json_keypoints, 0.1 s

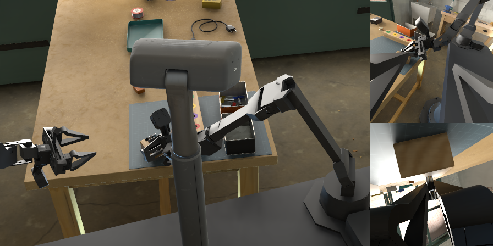R 416 -11 51, 84 33 -43, -36 93 0, 9. L 270 174 207, 16 -94 -29, -99 -16 -4, 66. Camera -980 136 1262, 76 -14 -64, -24 -97 -8
{"right": {"points": [315.3, -50.6, 102.7, 421.5, -25.0, 51.1, 411.1, 2.0, 51.1]}, "left": {"points": [250.6, 287.0, 241.1, 227.6, 167.0, 204.6, 312.4, 180.4, 208.4]}}

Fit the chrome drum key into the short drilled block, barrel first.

{"right": {"points": [313.9, -51.0, 95.3, 420.1, -22.7, 45.6, 411.4, -0.4, 45.5]}, "left": {"points": [250.4, 286.8, 241.2, 227.4, 166.9, 204.8, 312.3, 180.3, 208.6]}}
